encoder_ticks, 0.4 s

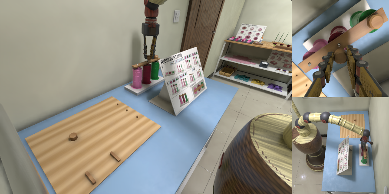R joints 24 47 15 50 0 68 -166, 749 -319 999, 0 0 -100, -62 -78 0, 27. Torso joints 240. Base. Camera 288 416 1262, 44 -70 -55, -83 -56 5
2321,2582,2214,2615,2047,2826,165,27,240,0,0,2048

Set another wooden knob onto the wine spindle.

2319,2580,2215,2617,2048,2825,167,18,240,0,0,2048
